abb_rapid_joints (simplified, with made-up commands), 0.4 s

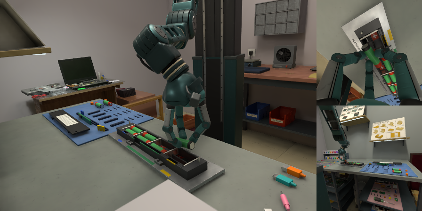R joints -18 37 52 40 -88 88, 531 224 920, 2 1 -100, 32 -95 0, 20, tips 0 -17 150, 19 11 152, -13 8 150. Torso joints 812. Base. Camera 943 507 1161, -72 -63 -29, -64 77 -8
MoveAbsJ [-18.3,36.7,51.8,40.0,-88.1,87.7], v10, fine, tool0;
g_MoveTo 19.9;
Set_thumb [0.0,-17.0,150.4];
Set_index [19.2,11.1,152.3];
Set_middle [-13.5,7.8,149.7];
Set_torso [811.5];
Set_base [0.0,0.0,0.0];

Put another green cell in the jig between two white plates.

MoveAbsJ [-19.0,39.7,42.8,40.3,-82.1,87.5], v100, fine, tool0;
g_MoveTo 5.1;
Set_thumb [0.0,-15.0,149.4];
Set_index [9.2,5.1,148.3];
Set_middle [-10.5,5.8,148.7];
